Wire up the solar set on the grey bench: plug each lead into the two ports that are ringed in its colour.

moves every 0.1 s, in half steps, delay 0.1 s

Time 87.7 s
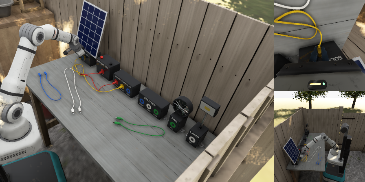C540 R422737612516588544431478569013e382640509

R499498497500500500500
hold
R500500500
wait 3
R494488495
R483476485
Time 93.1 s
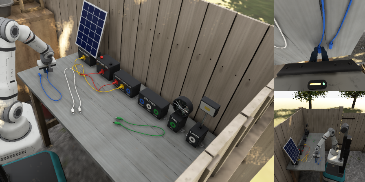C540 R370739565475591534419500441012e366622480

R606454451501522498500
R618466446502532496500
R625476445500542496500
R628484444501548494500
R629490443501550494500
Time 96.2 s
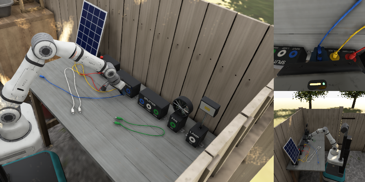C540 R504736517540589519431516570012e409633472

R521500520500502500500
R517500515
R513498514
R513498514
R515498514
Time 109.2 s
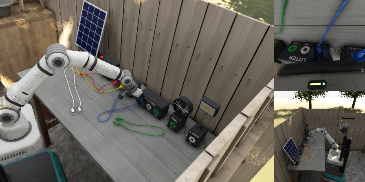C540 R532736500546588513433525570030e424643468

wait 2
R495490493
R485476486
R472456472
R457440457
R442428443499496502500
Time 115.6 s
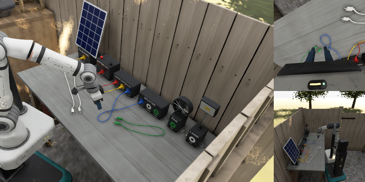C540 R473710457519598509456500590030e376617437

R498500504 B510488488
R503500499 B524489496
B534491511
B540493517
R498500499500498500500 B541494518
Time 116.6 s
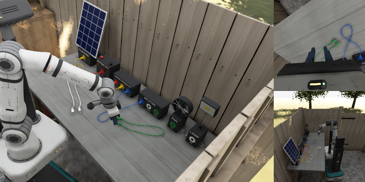C540 R496711435519598509459500591030e399617420

hold
hold
hold
hold
hold
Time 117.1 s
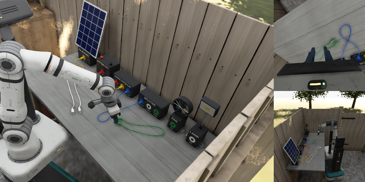C540 R496711438519598509458500591030e399617421

hold
R503508508500494500500 B500500500
R505514521501484498500
R509520527502464496500
R507520530505444496500
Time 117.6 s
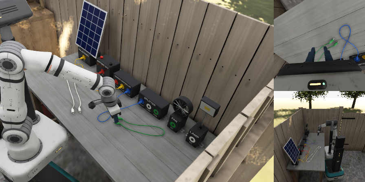C540 R497713440519598511450500587030e401617421

R505522530505428496500
R505522530506420496500
R504520531506414496500
R503520529509414496500
R501522528508414497500
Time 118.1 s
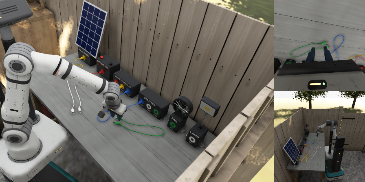C540 R498718448510596526407500536030e410620422

R500522527507414499500
R501520528509412500500
R501522525508412502500
R500522522508414502500
R499522520507414504500
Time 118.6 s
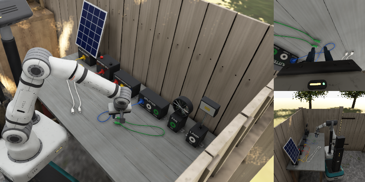C540 R498724455486594531409500460030e426626425

R500522518506416505500
R501524516506418505500
R502522514504428505500
R501520512502440505500
R503522513502454505500
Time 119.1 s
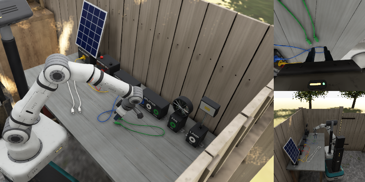C540 R498730459464591517457500410030e439634432

R503526513501468503500
R503522508500484500500
R502516505500494500500
R501510503
hold
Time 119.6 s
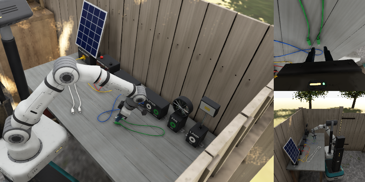C540 R499735462459591510477500403030e443638435

R498502499
hold
R500500500
hold
R500502500
R500510500
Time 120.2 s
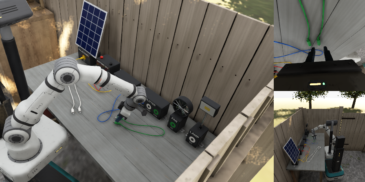C540 R499736462459591510476500403030e443638435

R497520501500498500500
R497534501
R499542502
R499536502
R499524502
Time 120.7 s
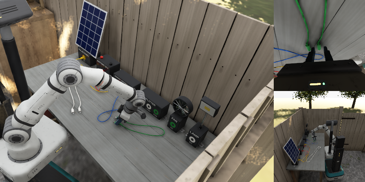C540 R498744462458590509477500403030e446640436

R500512500
hold
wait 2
R500500500
R500500500500498500470
hold
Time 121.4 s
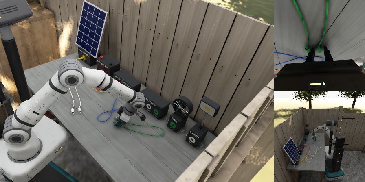C540 R498746462459591509478500403030e447641436

hold
hold
hold
hold
hold
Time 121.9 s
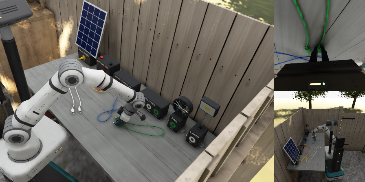C540 R498746462459591509478500402013e447641436

hold
R500486500
R504470497501502498500
R515446492503510499500
R532430485503522499500
R550434481505544498500
R562450480509568496500
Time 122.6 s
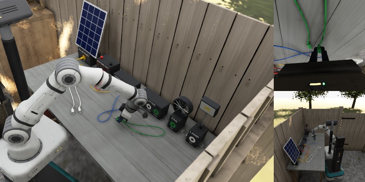C540 R503734460461591515467502406013e444638432

R568468477512580495500
R571480476511582492500
R574488475507582490500
R575492473505582489500
R575496471504582488500
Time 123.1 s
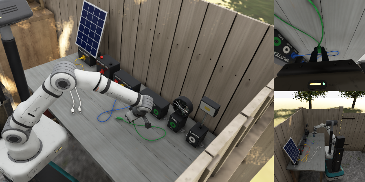C540 R519728454485590541417511445013e443636424

R575500469504582488500
R576502467500582487500
R576502467498582486500
R575504469497582487500
R575506469495580488500
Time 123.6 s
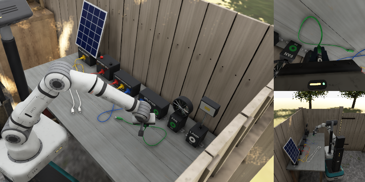C540 R539727445526589539403521515013e440634421

R575510473495574488500
R574516484494562490500
R569528506495542493500
R560536527496524498500
R546532537498510499500
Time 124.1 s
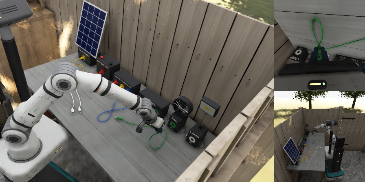C540 R558731440549586513430530565013e446638425

R534520534
R523508525
R515502514
R507500508
R504500505
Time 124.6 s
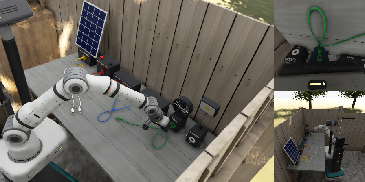C540 R567736447550586510433531568013e454646430

R501500503
hold
hold
hold
R512500508
R522500518500502500500
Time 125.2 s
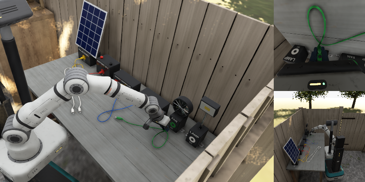C540 R567736448550586510433531568013e454647430

R527502523
R525500522
R518498518
R515498514
R513500514
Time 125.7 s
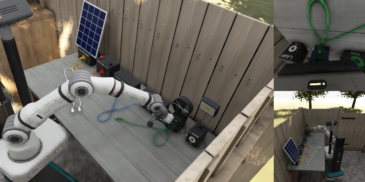C540 R573736453550586510434531568013e458652433

R513500514501500498500
R515500514
R516502517
R516502517
hold
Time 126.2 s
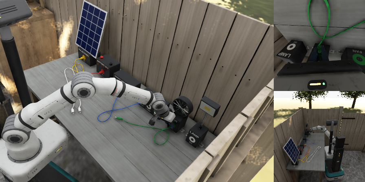C540 R576736455549587509434531568013e460654434

hold
R504500505
R500498500
R498498499501500498500
hold
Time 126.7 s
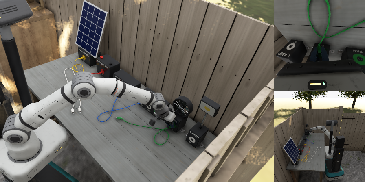C540 R576736455550586510434531568013e460653434

hold
R498498499500500500517
hold
hold
hold
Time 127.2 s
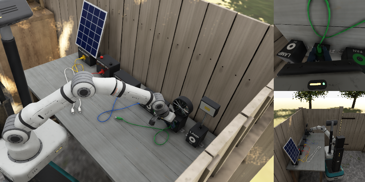C540 R575736455550586509434531568030e459653434

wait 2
R492488494
R481474488500498500500
R454456485502492501500
R429446488501482503500
R417450500502462505500
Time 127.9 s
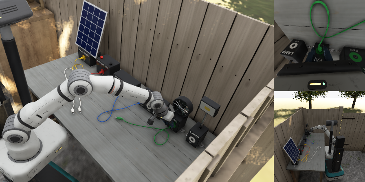C540 R569730453549586512431530566030e452644431

R415466512504440509500
R414482523505424512500
R411486528505416512500
R409490532504412513500
R409496532502410514500
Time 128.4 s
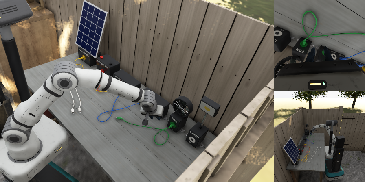C540 R546723458527589538404522517030e444637426

R409500532500410513500
R407502531497412514500
R409506528494412512500
R410510526492412512500
R414514523492412512500
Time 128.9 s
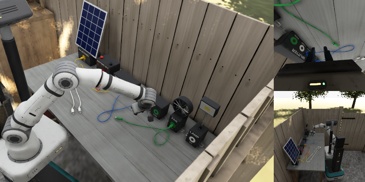C540 R523723466484590540419511442030e445638430

R417520520490414511500
R425526520490424506500
R433532517491440504500
R449538512494460504500
R469540509496478503500
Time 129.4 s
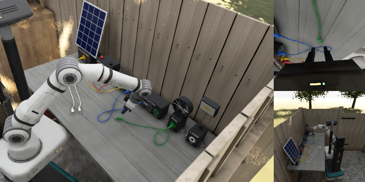C540 R503729471460591513471501404030e444640439

R484532505
R492522503500498500500
R497512501
hold
hold
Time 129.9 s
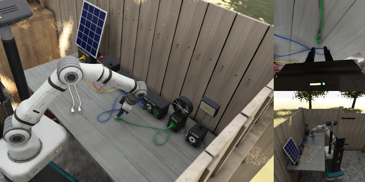C540 R500736472459591509478500403030e445640440

hold
R502510501
R502522501
R500538500
R500544500
R500538500
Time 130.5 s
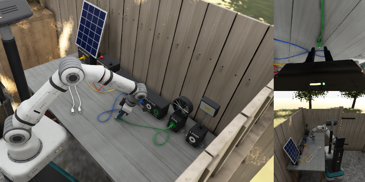C540 R500740472459591510478500403030e446642441

R502524501
R500512500
R500506500
hold
hold
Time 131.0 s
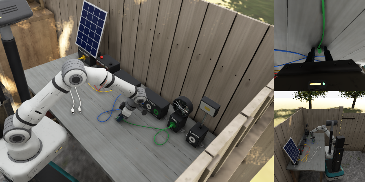C540 R500746472459591510478500403030e449644441

R500500500500500500470
hold
hold
hold
hold
hold
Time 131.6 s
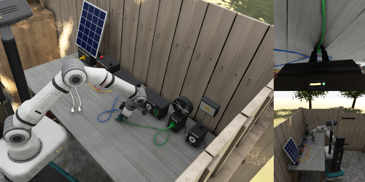C540 R500746472459591510478500403013e449644441

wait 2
R500488500
R501472498500502500500
R508448497501512498500
R515432497503528499500
R524434497505550498500
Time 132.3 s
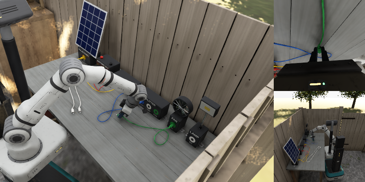C540 R502739472460591512472501404013e447642440

R530450498508570497500
R538466497507580495500
R544474493507582495500
R548484491505582494500
R552490486504582493500
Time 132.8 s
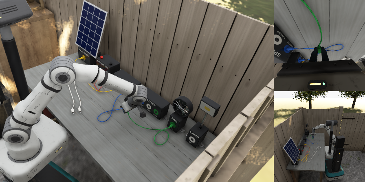C540 R512728470484590540415508447013e439634430

R554494487502582492500
R555498485503582490500
R553502485500582491500
R554504483500580491500
R554506487497580492500
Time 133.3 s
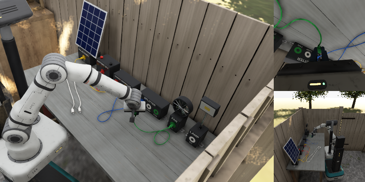C540 R527728466521590539403515518013e433630428

R553508489497578492500
R547512495495570493500
R544518502496558495500
R544524518497540496500
R543530531499524497500
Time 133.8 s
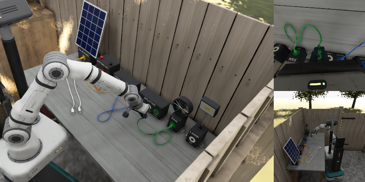C540 R539732466543589518428521566013e436632434

R539526534499512497500
R532516530
R522506523
R514502516
R507500508
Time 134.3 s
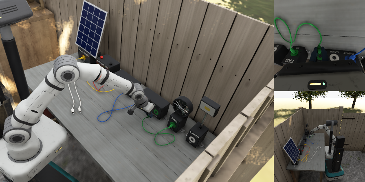C540 R547736473544588515432522570013e442638439

hold
R500500500
R500500500
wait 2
R506500505
R512502511500502500500
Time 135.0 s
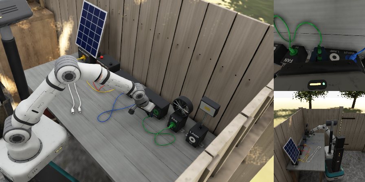C540 R547736473544588515432522570013e443638439

R515504514
R515502514
R514500512
R514500512
R511500513
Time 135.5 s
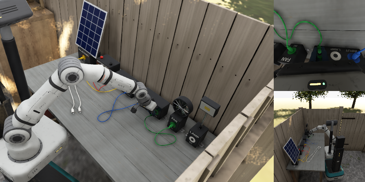C540 R551737476544588515432522570013e446641441

R511500513
R515498514501500498500
R518500518504500497500
R516500517
hold
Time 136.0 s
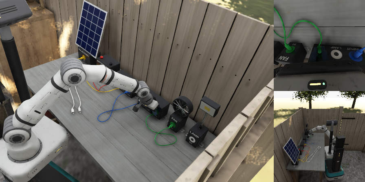C540 R553737478544589515432522570013e448644442

hold
R504498505
R500498500501500498500
R498498499
hold
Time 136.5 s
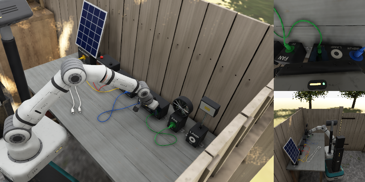C540 R553737479544588515432522570013e448643442

hold
R498498499500500500517
hold
hold
R498498499
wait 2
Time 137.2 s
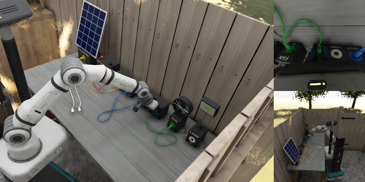C540 R553737478544588515432522571030e447643442

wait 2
R492488494
R481476488
R455460483500502500500
R427454480500508500500
R401454483502524501500
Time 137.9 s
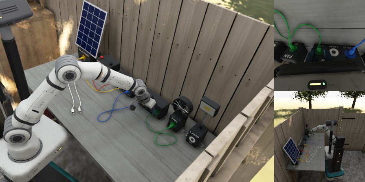C540 R547731476544588515433522571030e443639440

R389464488503542504500
R391476493504554505500
R398484497505562503500
R396490501507568504500
R390494504507574504500
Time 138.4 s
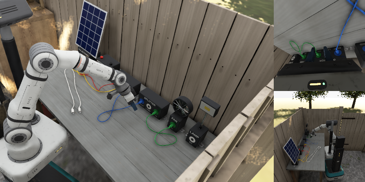C540 R516723474545589497474516595030e418624438

R380496506508580502500
R374500509509584500500
R370502512510586498500
R367504513508586497500
R367508514508586497500
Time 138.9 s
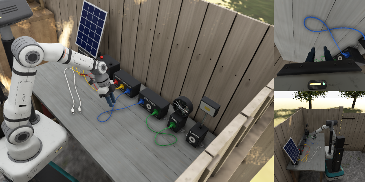C540 R484723477535590474546508588030e404620439

R367512514508586497500
R366518516507584495500
R370524516505578496500
R386530516504560497500
R409534511503538499500
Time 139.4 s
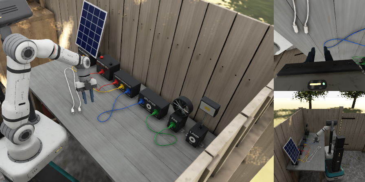C540 R451728481516590461592501540030e398620442

R436536510503520499500
R460534508500510500500
R479528505
R490520502
R497512501
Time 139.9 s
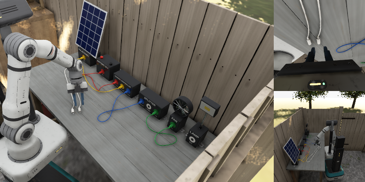C540 R441735483513590459595500530030e398620445

R500506500
hold
hold
R500510500
R502522501
R501534503
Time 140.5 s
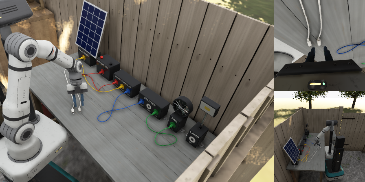C540 R441738483513591460595500530030e399621447

R501540503
R499534502
R500524500
R500512500
hold
